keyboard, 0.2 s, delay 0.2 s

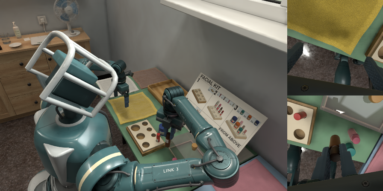R 113 644 602, 0 100 -1, 84 0 -55, 17. L -122 698 919, 0 100 0, 58 0 -82, 110. Base. Camera 823, 0 59 81, 100 -1 0

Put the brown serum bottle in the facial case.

R> a15 f1 w34 e3 x3
